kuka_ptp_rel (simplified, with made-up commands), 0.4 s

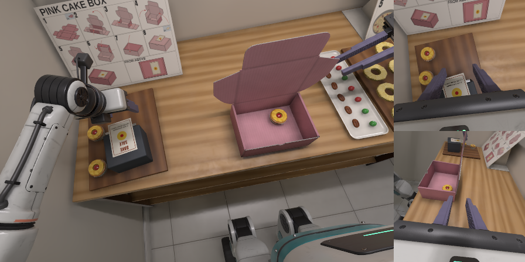R joints 90 56 -94 73 -34 73 -82, 536 -202 162, 1 82 -57, 100 -1 0, 35. L joints 108 74 -106 92 88 -69 18, 545 462 127, 40 -1 -92, -1 -100 1, 72. Torso joints 322. Base. Camera 209 248 627, 41 0 -91, -17 -98 -8

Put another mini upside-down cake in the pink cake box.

R: PTP_REL {A1 0.09, A2 -0.03, A3 0.01, A4 -0.01, A5 -0.01, A6 0.05, A7 0.10}
L: PTP_REL {A1 -2.03, A2 -4.19, A3 -1.66, A4 -22.15, A5 9.06, A6 4.61, A7 -20.02}
